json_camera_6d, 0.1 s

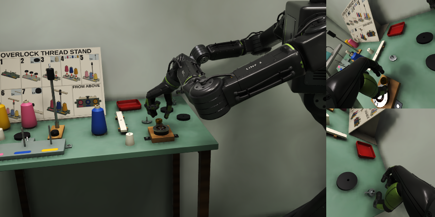R 45 -68 1586, -7 93 37, -90 -22 37, 17, tips 17 25 107, 18 70 108, 6 44 74, -10 40 66, -22 39 60. L -11 20 1284, 2 94 35, 88 15 -45, 33, tips 15 -23 125, 23 -71 126, 6 -71 125, -10 -40 67, -21 -39 60. Base. Camera 1332, -1 -94 -34
{"right": {"position": [0.045, -0.068, 1.586], "rotation": [-0.421, 0.308, -0.853, -0.904, -0.219, 0.367], "gripper": 0.017, "thumb": [0.017, 0.025, 0.107], "index": [0.018, 0.070, 0.108], "middle": [0.006, 0.044, 0.074], "ring": [-0.010, 0.040, 0.066], "little": [-0.022, 0.039, 0.060]}, "left": {"position": [-0.011, 0.020, 1.284], "rotation": [0.471, -0.318, 0.823, 0.882, 0.149, -0.447], "gripper": 0.033, "thumb": [0.015, -0.023, 0.125], "index": [0.023, -0.071, 0.126], "middle": [0.006, -0.071, 0.125], "ring": [-0.010, -0.040, 0.067], "little": [-0.021, -0.039, 0.060]}, "base": [0.000, 0.000, 0.000]}

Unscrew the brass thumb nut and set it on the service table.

{"right": {"position": [0.045, -0.068, 1.586], "rotation": [-0.421, 0.309, -0.853, -0.904, -0.219, 0.367], "gripper": 0.018, "thumb": [0.017, 0.024, 0.106], "index": [0.018, 0.069, 0.107], "middle": [0.006, 0.044, 0.073], "ring": [-0.010, 0.040, 0.066], "little": [-0.021, 0.039, 0.059]}, "left": {"position": [-0.014, 0.033, 1.286], "rotation": [0.471, -0.318, 0.823, 0.882, 0.150, -0.447], "gripper": 0.034, "thumb": [0.015, -0.022, 0.125], "index": [0.023, -0.072, 0.125], "middle": [0.006, -0.071, 0.126], "ring": [-0.010, -0.040, 0.067], "little": [-0.021, -0.039, 0.060]}, "base": [0.000, 0.000, 0.000]}
